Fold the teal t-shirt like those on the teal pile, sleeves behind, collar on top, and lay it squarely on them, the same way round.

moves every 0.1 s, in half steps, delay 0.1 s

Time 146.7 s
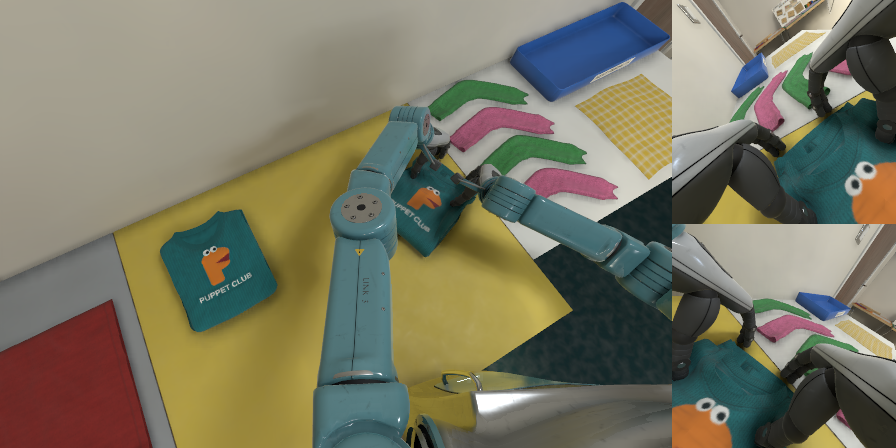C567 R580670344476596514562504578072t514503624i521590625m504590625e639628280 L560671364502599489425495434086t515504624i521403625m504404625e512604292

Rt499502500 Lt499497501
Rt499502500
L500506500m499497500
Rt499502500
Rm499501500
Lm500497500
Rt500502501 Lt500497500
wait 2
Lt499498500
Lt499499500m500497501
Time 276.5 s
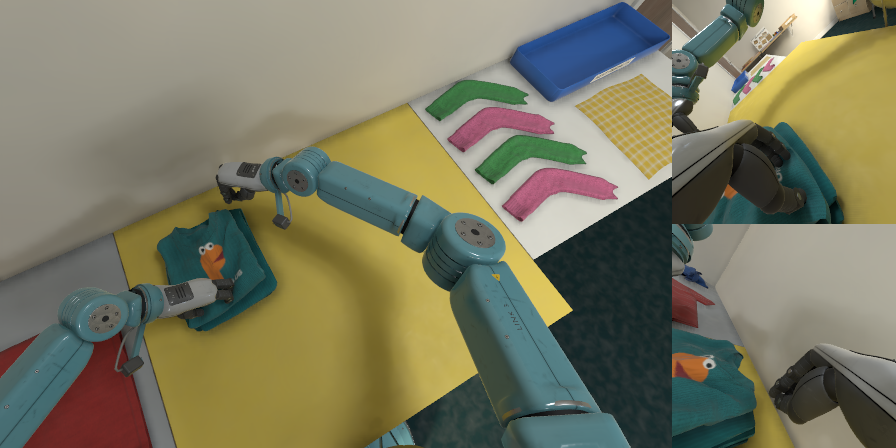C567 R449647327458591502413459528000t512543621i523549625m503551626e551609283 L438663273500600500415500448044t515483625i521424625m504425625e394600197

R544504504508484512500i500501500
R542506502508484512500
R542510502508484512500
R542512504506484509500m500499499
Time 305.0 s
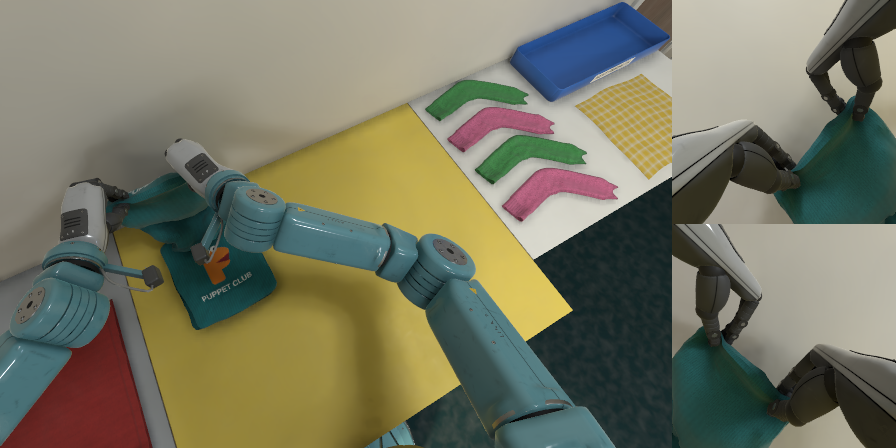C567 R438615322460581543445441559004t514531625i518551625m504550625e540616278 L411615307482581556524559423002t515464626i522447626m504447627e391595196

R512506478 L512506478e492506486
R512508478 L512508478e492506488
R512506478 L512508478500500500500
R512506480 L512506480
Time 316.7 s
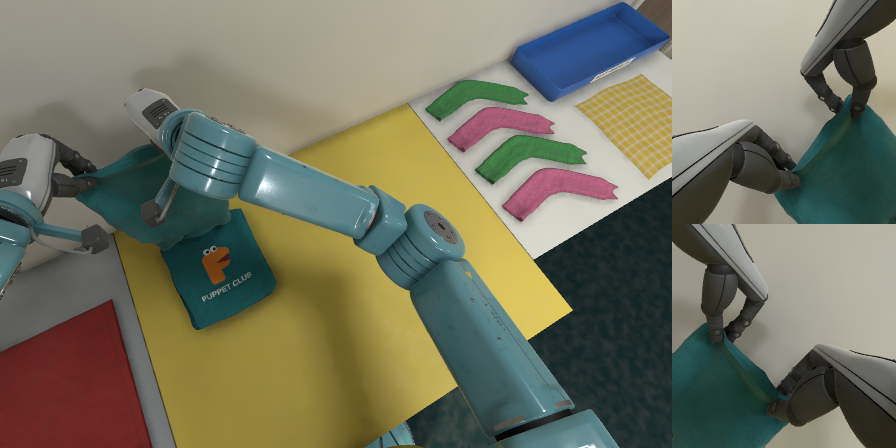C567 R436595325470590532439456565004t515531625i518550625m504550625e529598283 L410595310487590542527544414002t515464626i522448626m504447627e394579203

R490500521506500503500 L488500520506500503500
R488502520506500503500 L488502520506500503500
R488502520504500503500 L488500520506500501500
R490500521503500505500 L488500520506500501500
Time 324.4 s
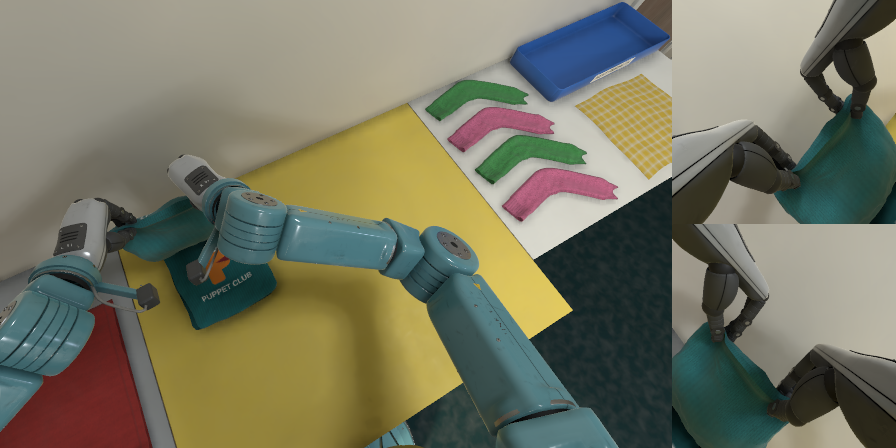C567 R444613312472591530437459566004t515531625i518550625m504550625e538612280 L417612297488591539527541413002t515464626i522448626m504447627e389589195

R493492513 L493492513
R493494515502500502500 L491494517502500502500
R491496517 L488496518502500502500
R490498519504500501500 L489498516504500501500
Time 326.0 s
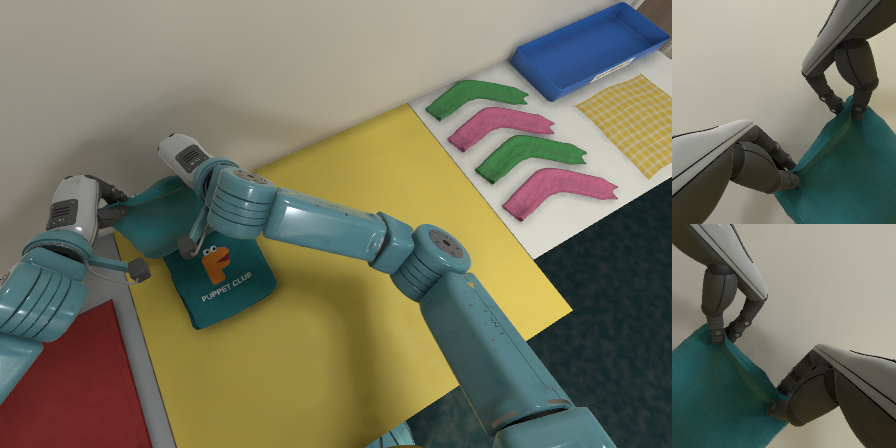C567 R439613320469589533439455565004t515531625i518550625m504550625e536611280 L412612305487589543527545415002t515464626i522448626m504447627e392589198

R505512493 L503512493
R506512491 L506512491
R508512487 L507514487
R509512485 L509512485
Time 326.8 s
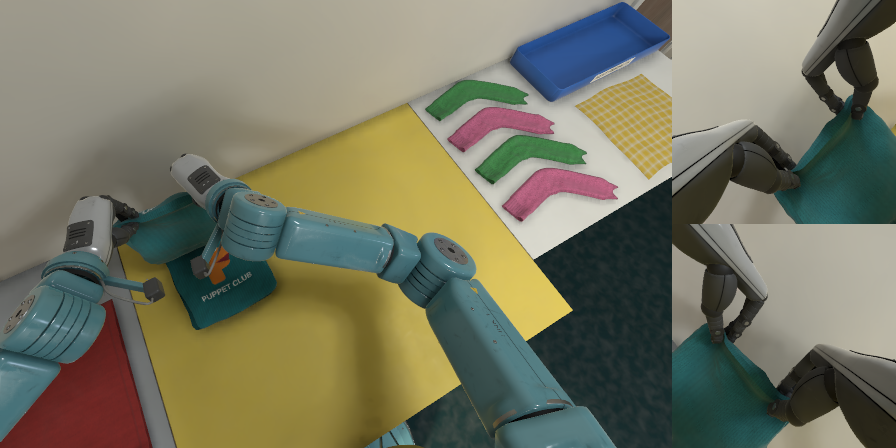C567 R442618315469589533439455565004t515531625i518550625m504550625e540616278 L415618299487589544527546415002t515464626i522448626m504447627e390593195

R512514478 L512514478
R512514480 L512514480
R512514482e516508499 L510514479
R512514482 L510516479
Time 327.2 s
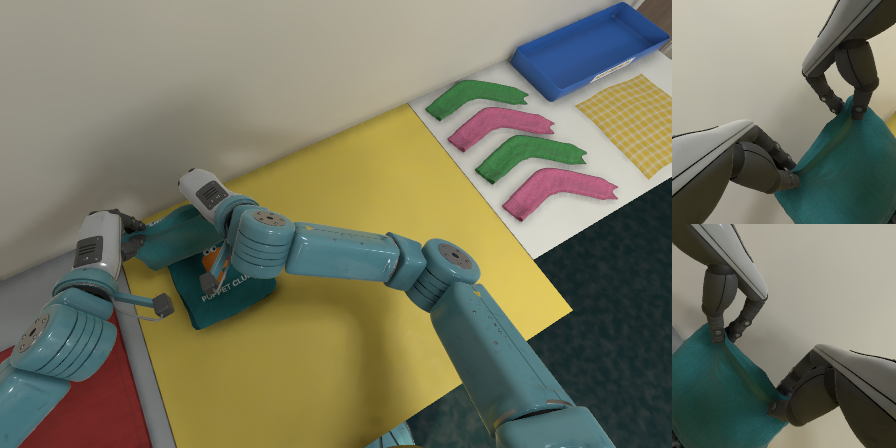C567 R445621310469589533439455565004t515531625i518550625m504550625e542618277 L418621294486589544527546415002t515464626i522448626m504447627e389596193

R512516480 L512516480e496504491
R510516479 L512516482
R510516481 L509514483
R509516483 L510516481
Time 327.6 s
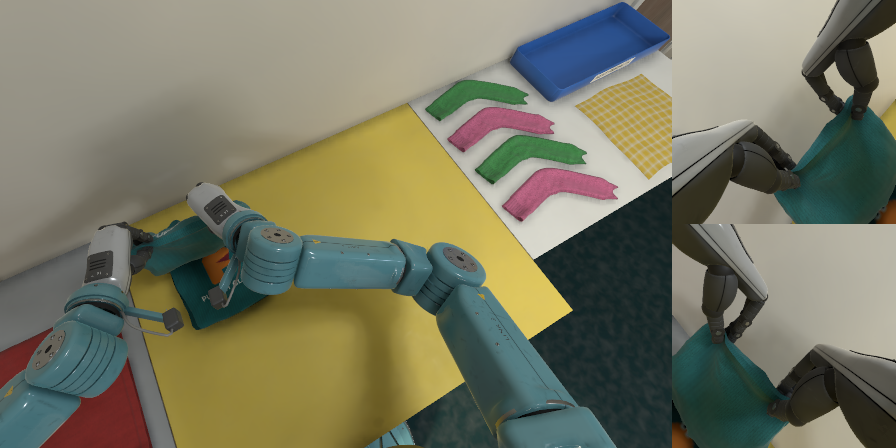C567 R447625306469589533439455565004t515531625i518550625m504550625e545621276 L421624290487589544527546415002t515464626i522448626m504447627e388597191

R509516485 L507516483
R509514485 L509516485
R509512485 L507514487
R508512487 L507512487
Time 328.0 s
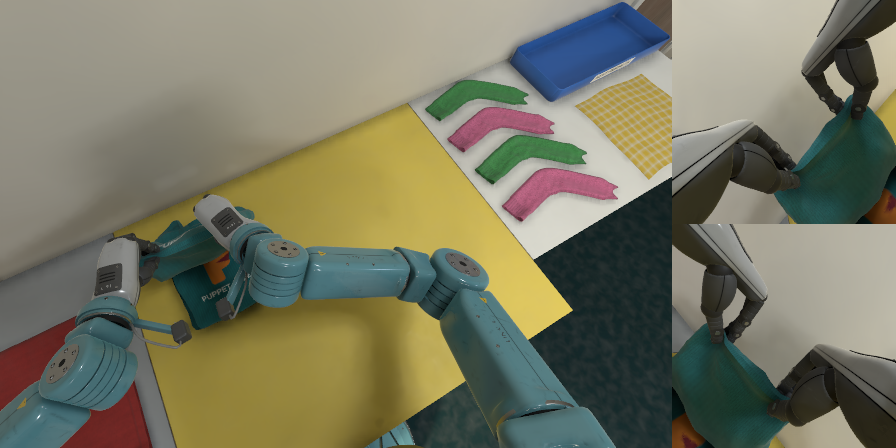C567 R449627303469589533439455565004t515531625i518550625m504550625e547623275 L422627288487589544527546415002t515464626i522448626m504447627e388600189

R506510489 L506510489
R504510491 L504510491
R503508493 L503508493
R503506494 L503506494
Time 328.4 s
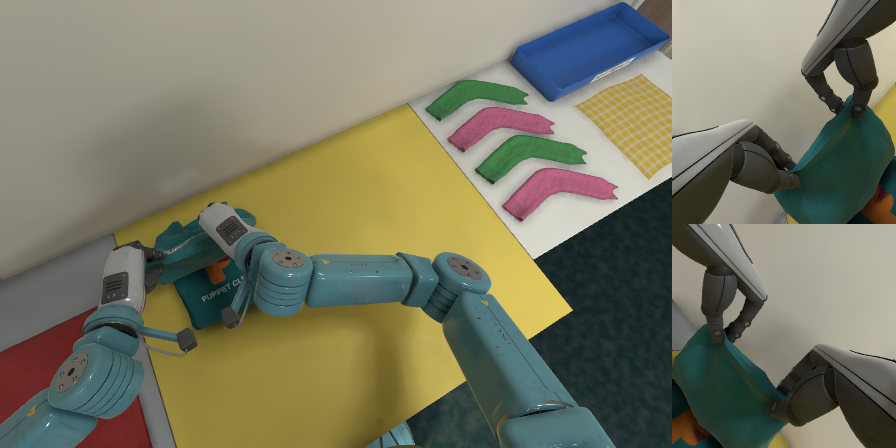C567 R450629301469589533439455565004t515531625i518550625m504550625e548625274 L423629285487589543527546415002t515464626i522448626m504447627e388601188

L503502496
hold
R502500500
hold
hold
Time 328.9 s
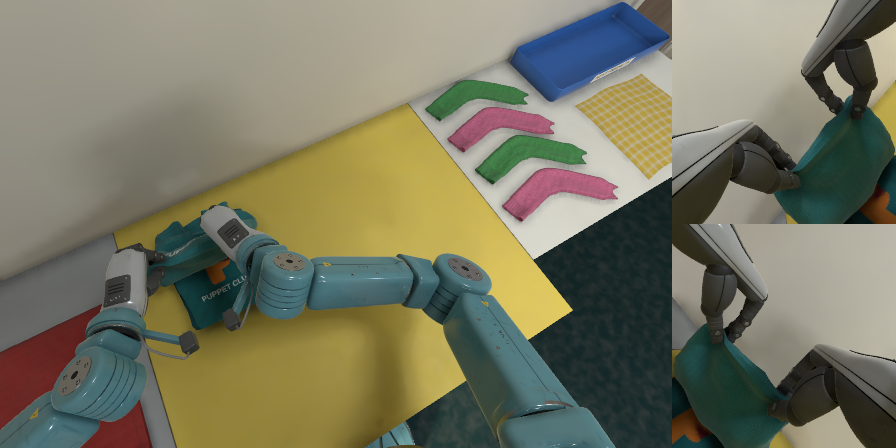C567 R450630300469589533439455565004t515531625i518550625m504550625e549625273 L423630285487589543527545415002t515464626i522448626m504447627e388601188

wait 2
R500502498 L500502498
R503506494 L503506494
R504508491 L503508493498500500500
R506510491498500498500 L504510491
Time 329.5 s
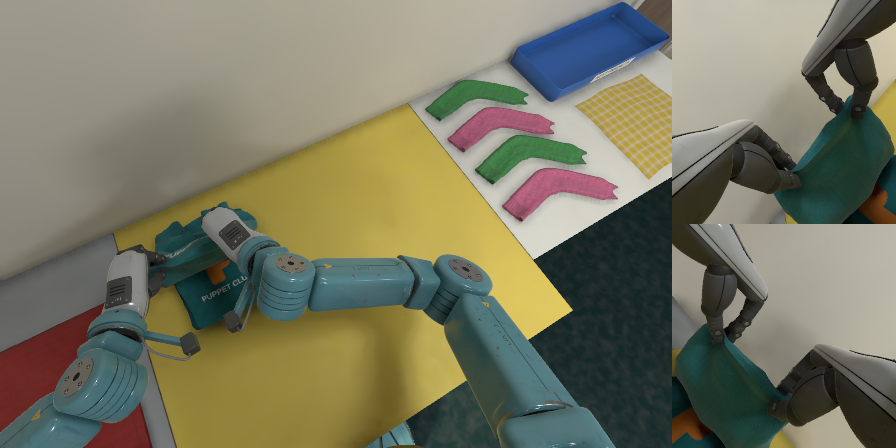C567 R451631299469589533439455565004t515531625i518550625m504550625e549626273 L424631284487589543527545415002t515464626i522448626m504447627e388602187

R506512491 L506512489498500500500
R506514489498500498500 L507514487496500499500
R508516487498500498500 L507516487
R509518485496500497500 L509518485496500499500
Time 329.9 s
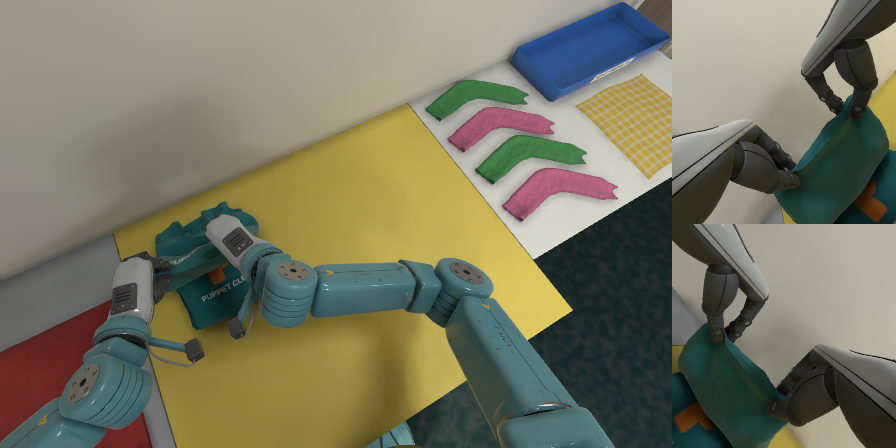C567 R453634297471590531438457566004t515531625i518550625m504550625e550627272 L425634281487590541527543414002t515464626i522448626m504447627e388603186

R509518483 L509520483e499502496
R509520483498500498500 L509520483496500499500
R509522483496500497500 L509520485
R509522483496500497500 L509524483496500499500
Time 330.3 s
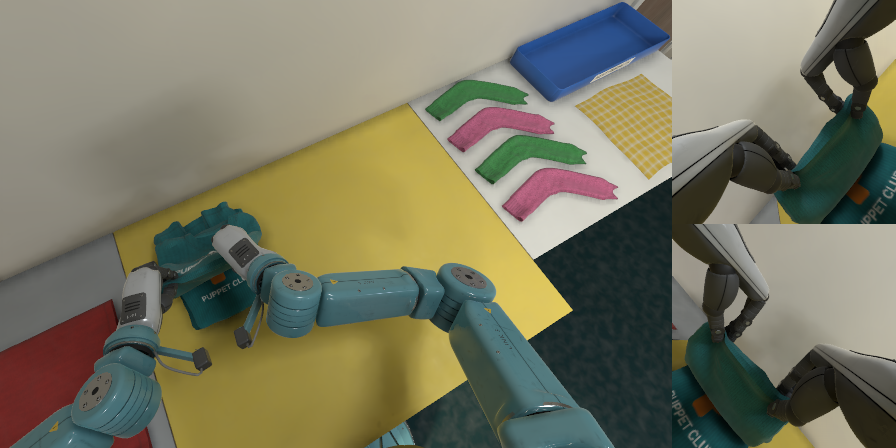C567 R454638293472591530438459567004t515531625i518550625m504550625e552629270 L427638278488591539527541413002t515464626i522448626m504447627e388605185

R509522485496500497500 L509524483496500499500
R509524485e511504496 L509524483496500499500
R509524485498500498500 L507524485496500499500
R509524485498500498500 L507524485496500497500
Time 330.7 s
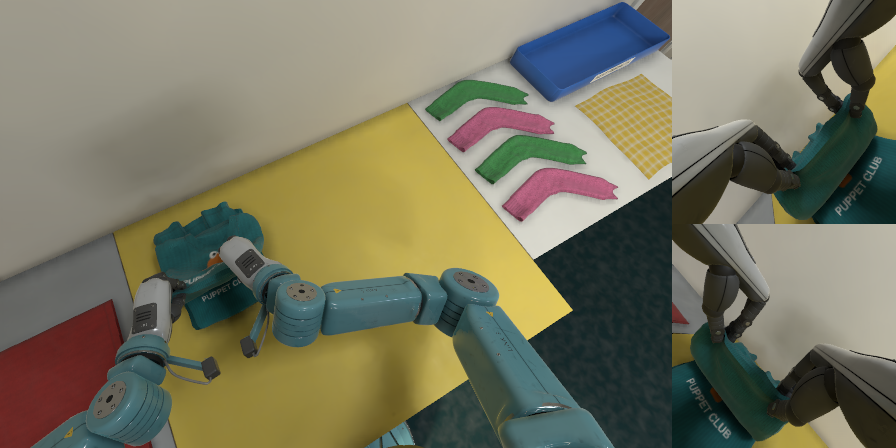C567 R456644290474592528437461567004t515531625i518550625m504550625e554631269 L429643274488592537528538412002t515464626i522448626m504447626e388607184

R507524483496500497500 L507524485
R507524485 L509524485498500500500
R508522487498500498500 L508522487496500499500
R508522487498500498500 L507522487
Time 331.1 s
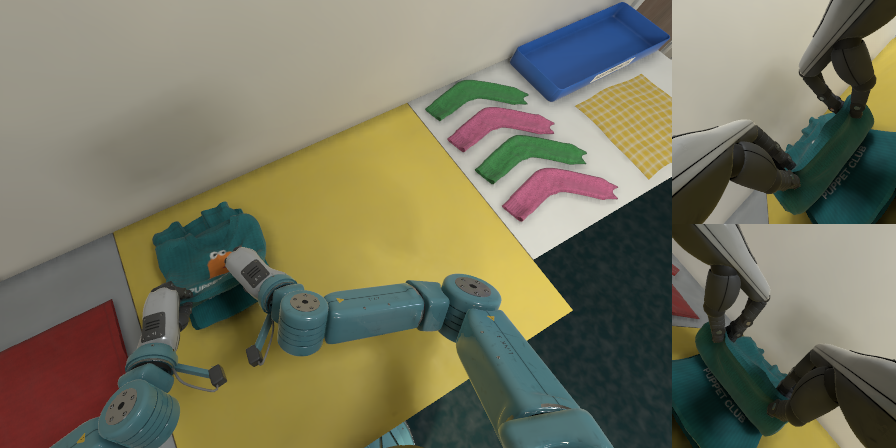C567 R458648287475593527436463568004t515531625i518550625m504550625e556633267 L431648272489593535528537411002t515464626i522448626m504447626e389610183

R506520489498500498500 L506520489498500500500
R504518491498500498500 L506520489498500500500
R505518493 L506518491
R505516493498500500500 L503514493498500500500
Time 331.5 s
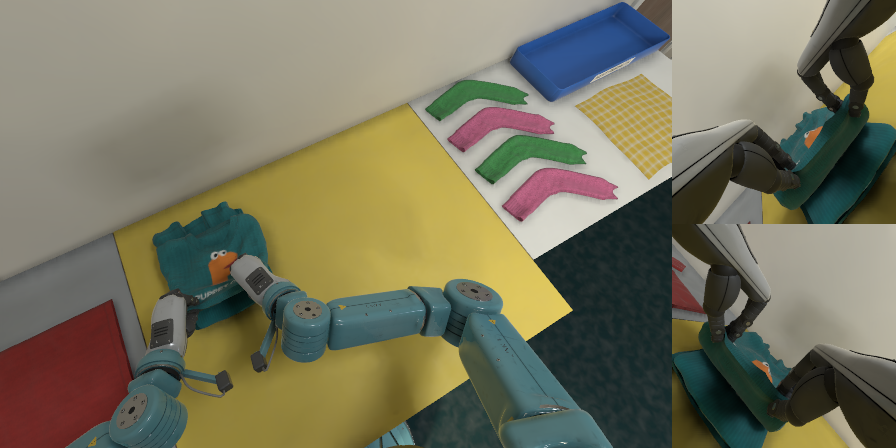C567 R459653285476594526436465568004t515531625i518550625m504550625e557635265 L432652269490594534528535411002t515464626i522448626m504447626e390612181

R503512493 L501510494
R501508494 L501510496e498496500
R500504498 Le498496502
hold
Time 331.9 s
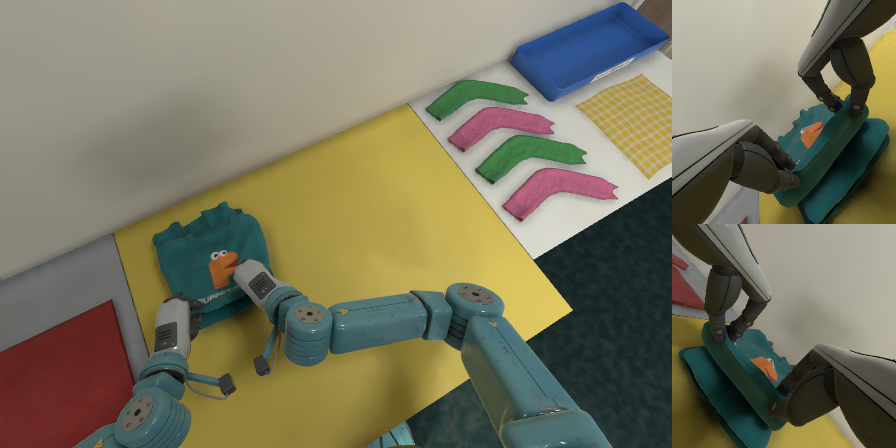C567 R460654284476594525436465568004t515531625i518550625m504550625e558635264 L433654269490594533528535411002t515464626i522448626m504447626e390612181

hold
hold
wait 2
R500504500498500498500 L500502500498500500500
R500506500 L500506500
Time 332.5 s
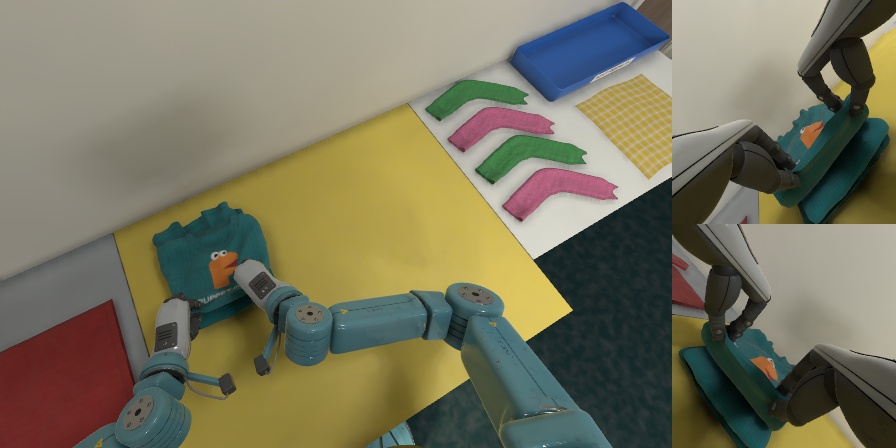C567 R460654284477594525436466569004t515531625i518550625m504550625e558635264 L433654268490594533528534410002t515464626i522448626m504447626e390612181

R500508502 L498508502498500500500
R500510502498500500500 L498512502
R499512504496500497500 L498512502496500499500
R499514504 L497514504
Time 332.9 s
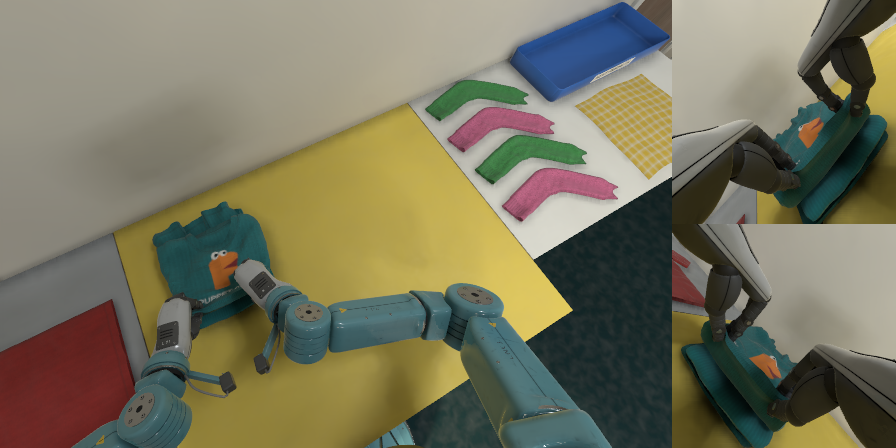C567 R459657284478595523435468569004t515531625i518550625m504550625e558636264 L432657269490595531529532410002t515464626i522448626m504447626e390613181

R499514506496500497500 L497512506496500499500
R499512506496500497500 L497512504494502499500
R497510507496500497500 L495510505
R496510509497500495500 L495510507496500497500
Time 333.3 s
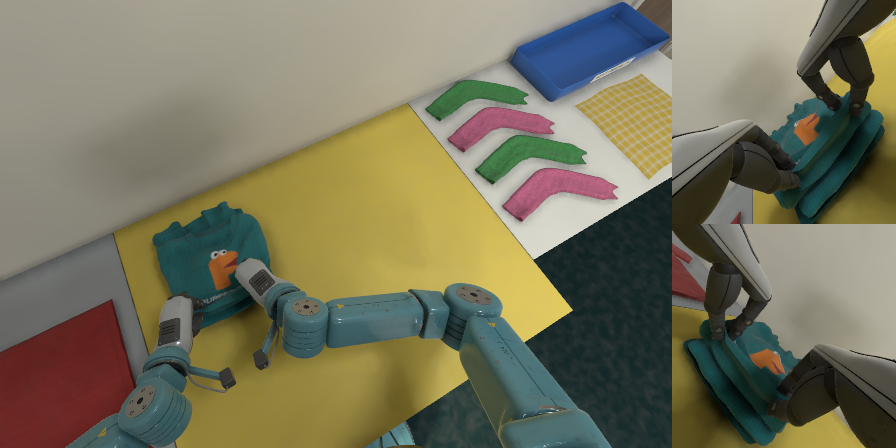C567 R459659285480596521435471570004t515531625i518550625m504550625e557636264 L432659270491596528528529409001t516464626i522448626m504447626e390613182

R496508509 L495508507494500497500
R499506508498500498500 L495506507
R499504506496500497500 L495506505498500500500
R499504506 L497504504498500500500
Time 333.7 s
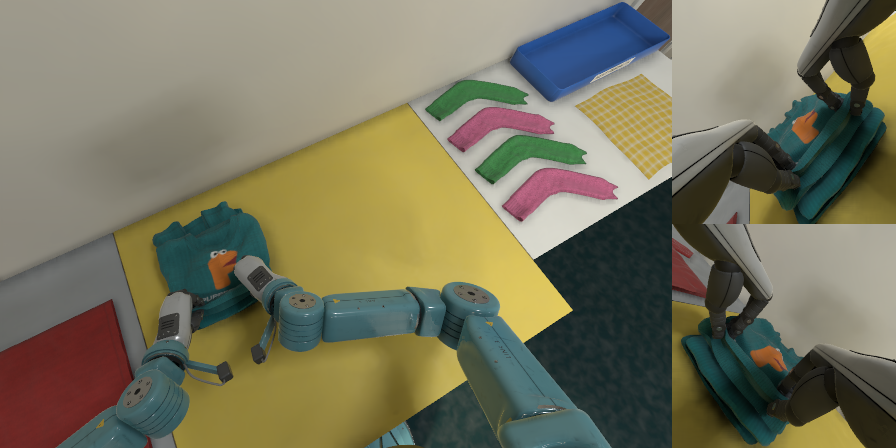C567 R458660287482597519434474570004t515531625i518550625m504550625e556635264 L431660271492596526528527408001t516464626i522448626m504447626e391613183

hold
L498502502
hold
hold
hold
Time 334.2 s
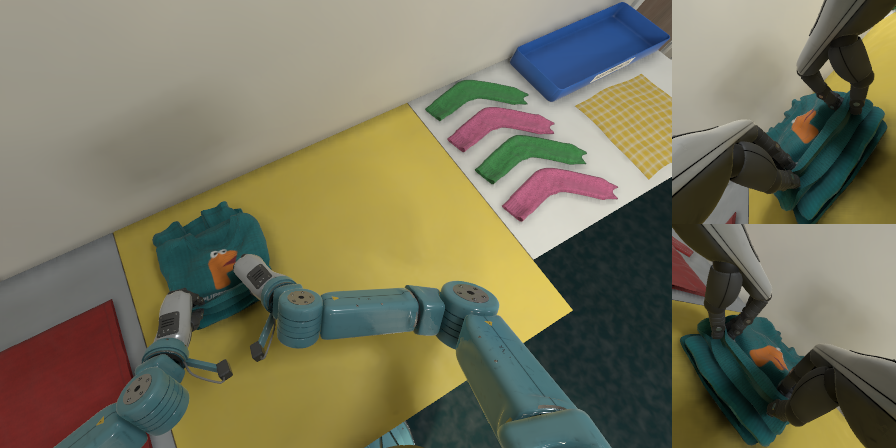C567 R458661287482597519434474571004t515531625i518550625m504550625e556635265 L431661271492596525528526408001t516464626i522447626m504447626e391613183

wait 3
R500500502m501496498 L498500502t501478492i498513495m501507496
R499500504t501511496i502496498m500504500 Lt500488495i499503498m500499498
Rt500496499i502514501m500515501 L498500502t500506498i500487500m500485499
R499500504t500487499i503524500m500519500 L497500504t499518499i500479500m500477500
R499498504t500484500i501523499m500521500 L495498503t499521499i499479498m500479499
R499498504t500485500i501516499 Lt499519499i499486499m500489500
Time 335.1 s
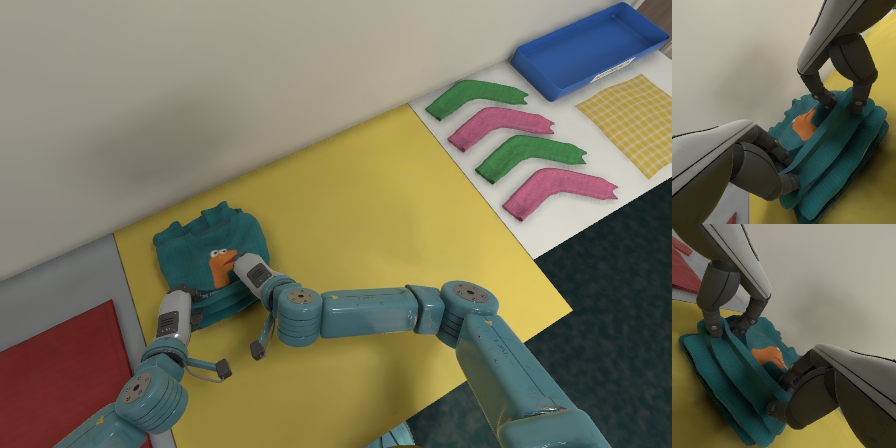C567 R458661288482597519434474571027t515525624i521567626m504566625e555635265 L430661272492596525529526408027t516473625i522432626m504430626e391613183

Ri500506499 L498498502t500508499i500495499m500497500
R500500502t500499500i500501500m500502500 Lt500501500
R499500504t500502500 L497500504t500498500
Rt500503500
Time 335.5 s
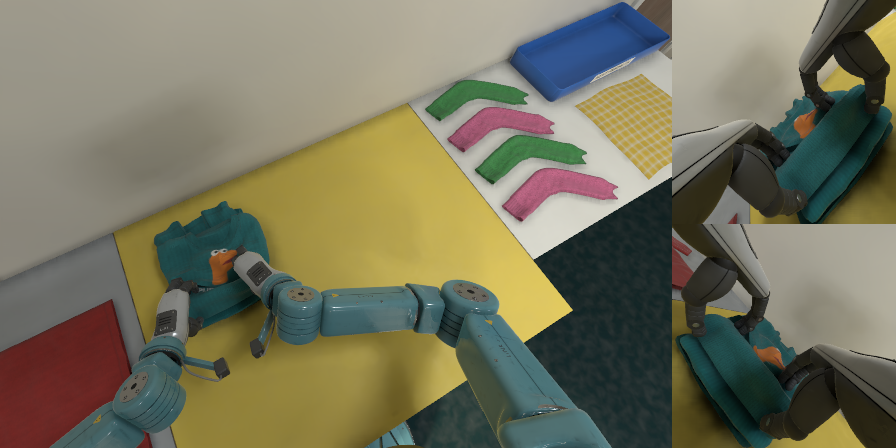C567 R458661288482597519434474571046t516516624i521577625m504576625e555634265 L429660272492596525528526408045t515484624i521424625m504424625e390612183

R497498504 L497500504t500498500
hold
R500500502 L498498502
R500500502 L498498502
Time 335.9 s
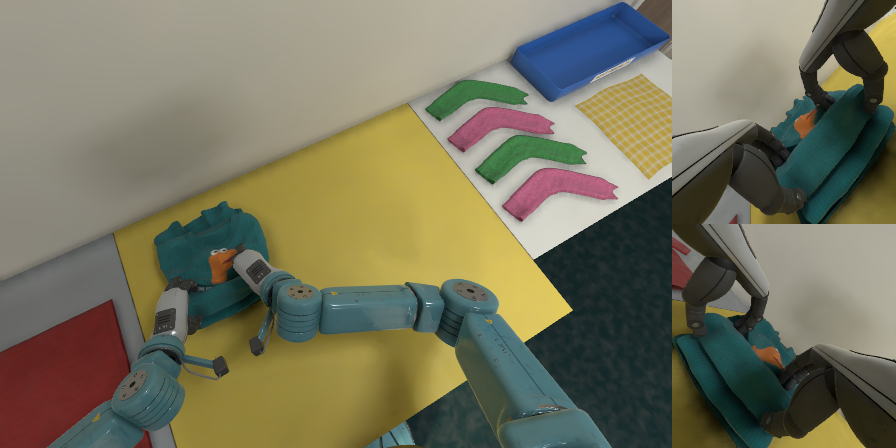C567 R458660289482597519434474571044t516517624i521577625m504576625e555634265 L429660273492596525528526408043t515483624i521424625m504424625e390612183

hold
hold
R500500502
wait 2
R500500500
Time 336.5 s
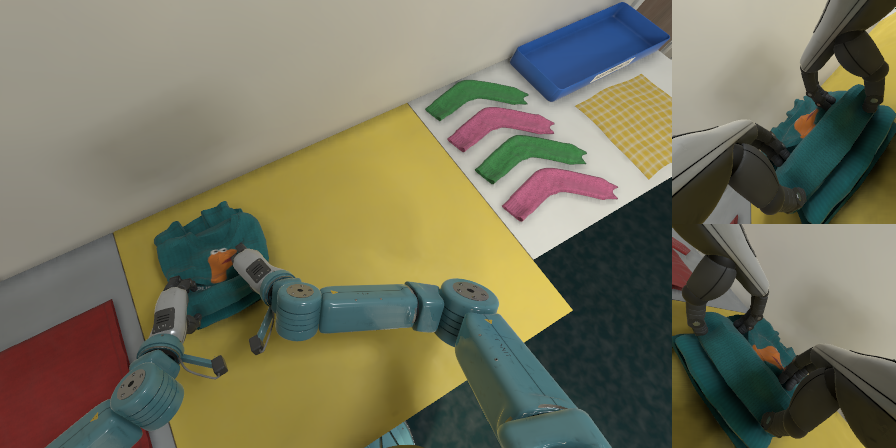C567 R458660289482597519434474571044t516517624i521577625m504576625e555634265 L429660273492596525528526408043t515482624i521424625m504424625e390612183

hold
R502494498e501492506 L500496498
R503488496 L501488496498500500500
R505482497 L501480494
R505478495498500498500 L503478494498500500500
R505472495 L501474494
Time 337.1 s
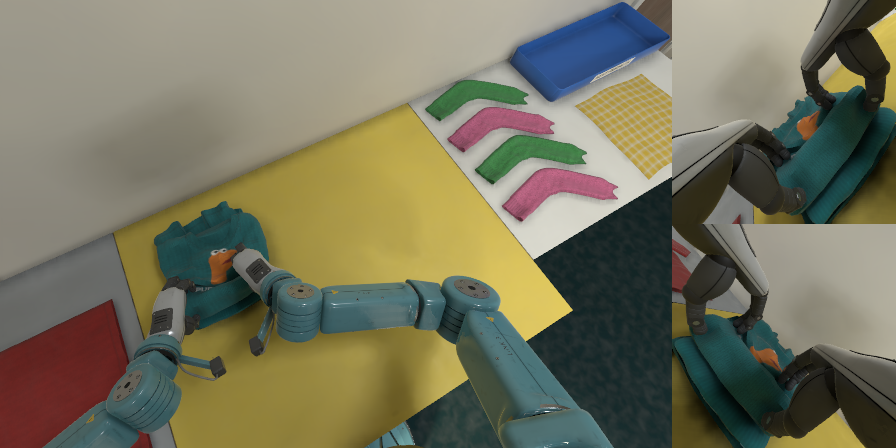C567 R459657289483597519434475571044t516517624i521577625m504576625e555633267 L429657272493597524528525407043t515482624i521424625m504424625e390610183

R505470495498500498500 L499470494498500500500e491480504
R506470499498500498500 L499468494e491476504
R504468501496500497500 L499468496496500499500
R504468503496498497500 L496468497494500497500
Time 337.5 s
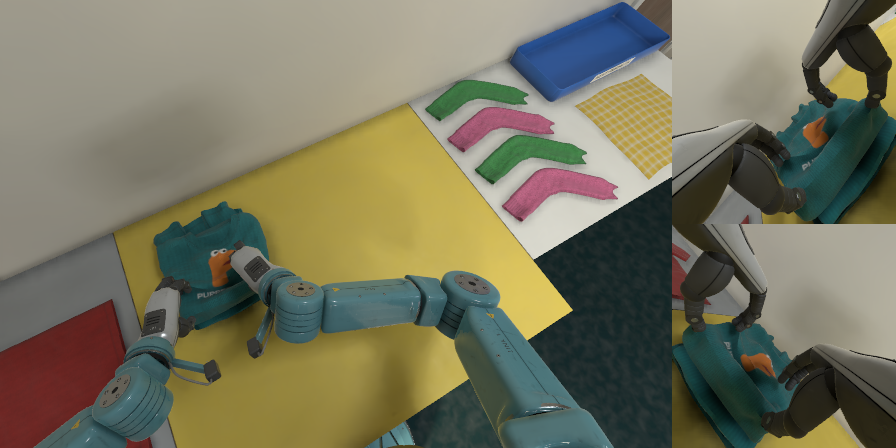C567 R460650288484597517433477571044t516517624i521577625m504576625e554630269 L429650270493597523529524407043t515482624i521424625m504424625e388606184

R504470503494498497500 L494470499494500497500
R505472507493498497500 L492472500494502497500
R502472511493496497500 L489472504493504495500
R501474516493496497500 L486474508493504495500
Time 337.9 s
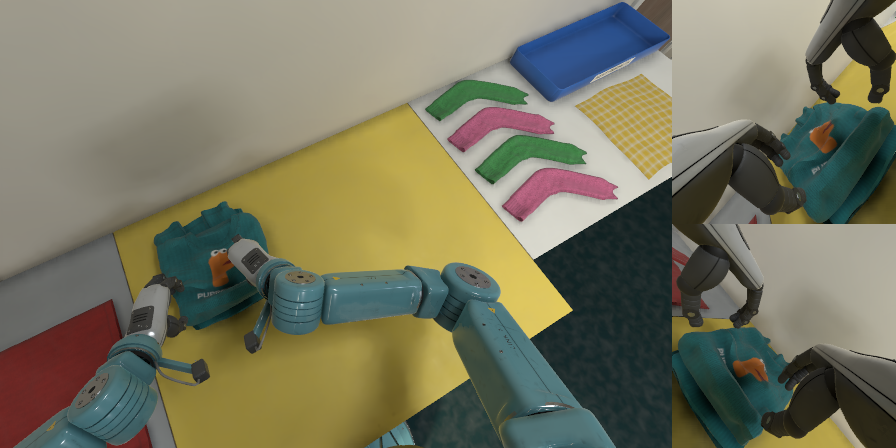C567 R461645289486598513432481571044t516517624i521577625m504576625e553627272 L428645270495598519528520406043t515482624i521424625m504424625e386602184

R501474518491496496500 L484474511493504495500
R498476522491496496500 L481476513493504495500
R498478524493498497500 L481478515493504495500
R495480526493498497500 L481480517493502495500
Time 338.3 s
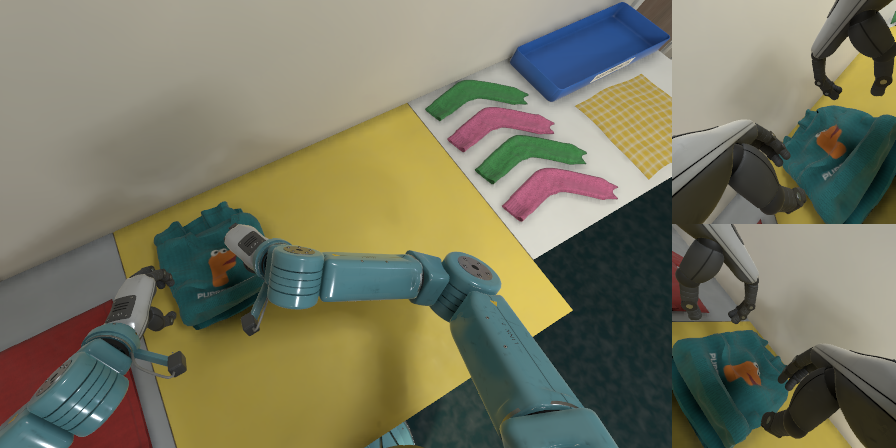C567 R461639293489599506429488570044t516517624i521577625m504576625e551623275 L424639273500599513526512404043t515482624i521424625m504424625e385598184

R495482528493496497500 L480482519493502495500
R495486528494496497500 L478486518493504497500
R495488526494498497500 L478488518494504497500
R496490524494498497500 L483490517496502497500
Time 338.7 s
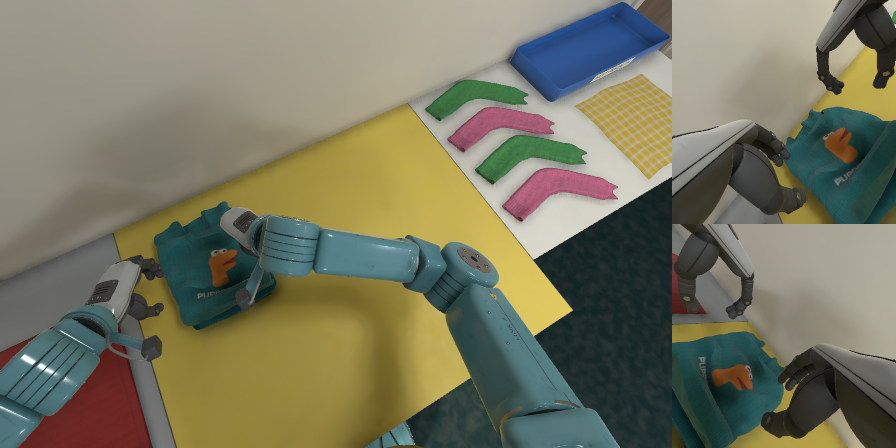C567 R460636298491600501428493569044t516517624i521577625m504576625e548619277 L420636276503600508524507403043t515482624i521424625m504424625e385594186

R496492522494498497500 L485492515496502497500
R496494520 L487494514496502497500
R497496516498500500500 L490496510
L493498505
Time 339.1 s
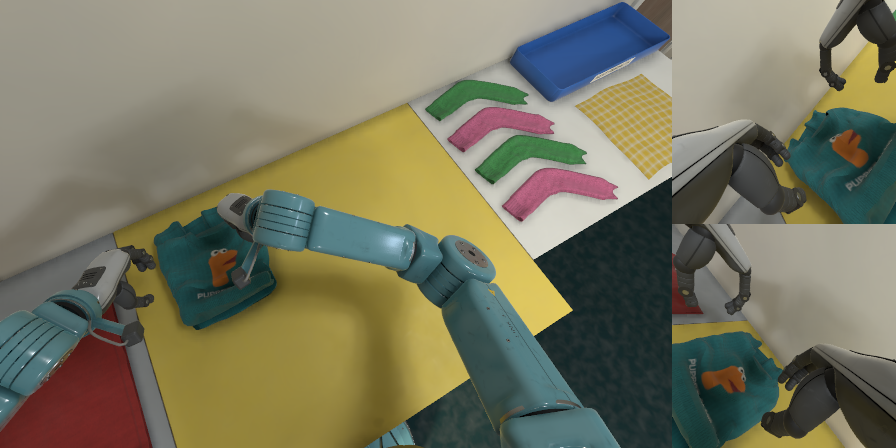C567 R459634303493600498427496568044t516517624i521577625m504576625e547617279 L417634279506600505523504403043t515482624i521424625m504424625e386593188

hold
hold
hold
R495502503 L501502506
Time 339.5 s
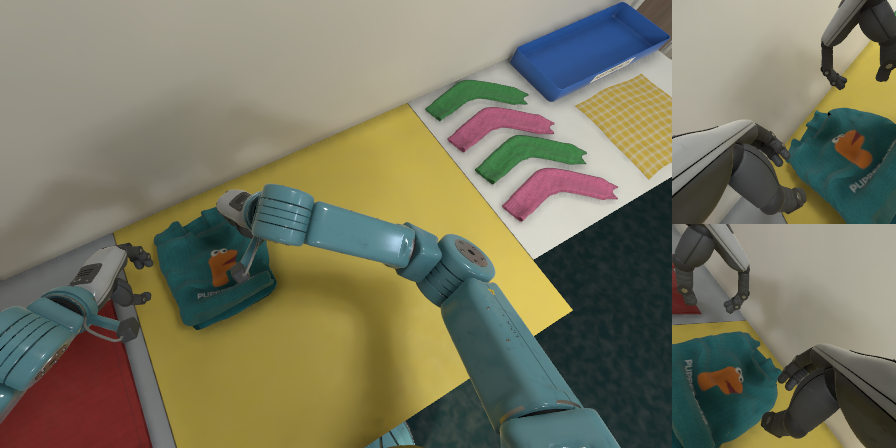C567 R459634303493600497427496568044t516517624i521577625m504576625e547617279 L416634279506600506523504403043t515482624i521424625m504424625e386593188

R491504506504500503500 L500504512502498500500e502496509
R486506510506500503500 L499506518504498503500
R485508514506502503500 L498506524506498503500
R481508515507502505500e494496499 L499506528507498503500
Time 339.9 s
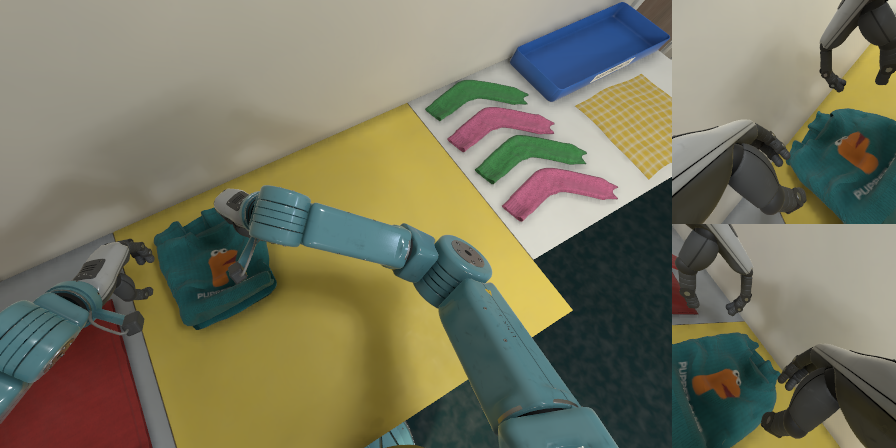C567 R456636306491600501427492568044t516517624i521577625m504576625e545618278 L416635284504600509524507403043t515482624i521424625m504424625e387593190

R479510514507502505500 L498510530509498504500
R479512514509502506500 L498512530509498506500
R479516516509502506500 L498516532509498506500
R479520516511502506500 L498518532511498506500
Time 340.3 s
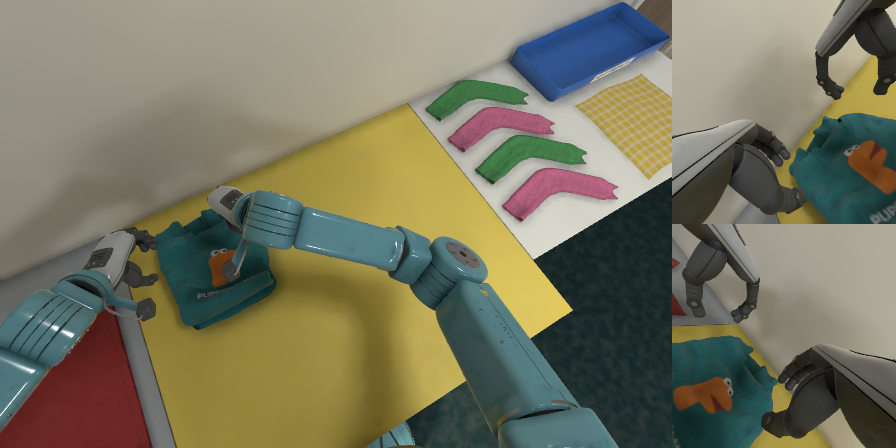C567 R452638309487599507429486569044t516517624i521577625m504576625e544618278 L416638290501599514525514404043t515482624i521424625m504424625e389595193

R479522514511504506500 L498520530511498506500
R479522512511504506500 L497522528511498506500
R481524513511502508500 L497524526511498506500
R486526512511502508500 L498526522513496507500
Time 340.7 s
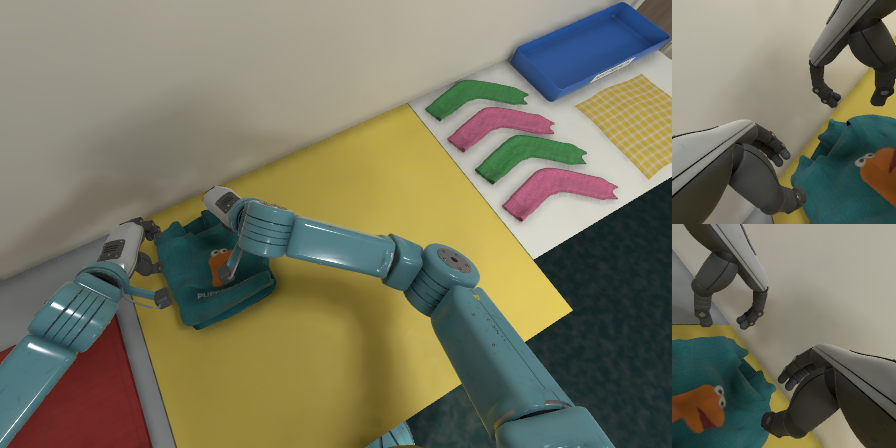C567 R447643312482597515431477569044t516517624i521577625m504576625e542621275 L415642296496598522526522406043t515482624i521424625m504424625e392599196

R490528510511504508500 L500526520513496507500
R490526508511504508500 L499526516511498506500
R493528507511502506500 L498528512511498504500
R495528505509500506500 L498530510511498504500
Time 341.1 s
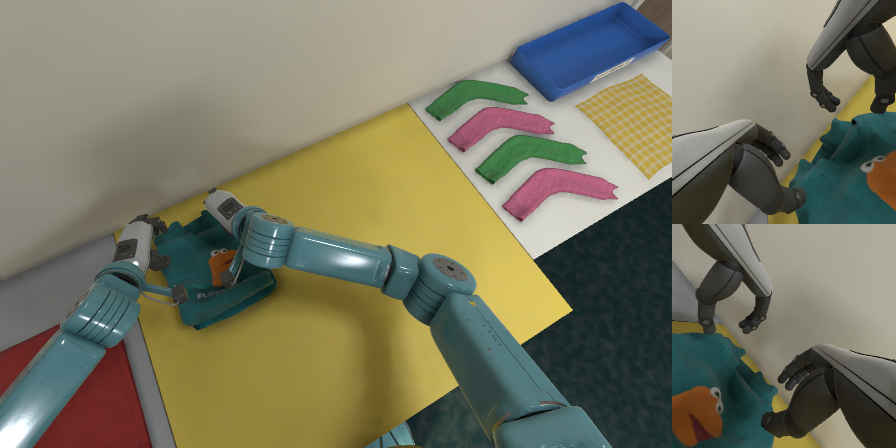C567 R445649314478595523434468568044t516517624i521577625m504576625e542625272 L414648300492595530527531409043t515482624i521424625m504424625e395605196

R497530504509500508500 L499530508511500504500
R497530504507500507500 L499530506509500504500
R498530502505500505500 L499530504508500501500
R498526502505500505500 L499526504508500501500e507516497
